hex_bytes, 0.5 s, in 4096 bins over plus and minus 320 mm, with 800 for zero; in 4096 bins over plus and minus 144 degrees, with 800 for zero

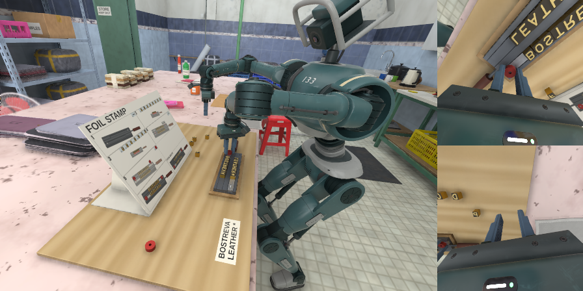R -50 361 1034, 0 100 0, -7 0 100, 32. L 72 428 739, 0 100 1, -93 0 -36, 22. Base. Camera 480, 3 48 88, 100 -6 0

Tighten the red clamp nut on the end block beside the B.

800800800800800800B547FF7FC8007FD801861B49800800800
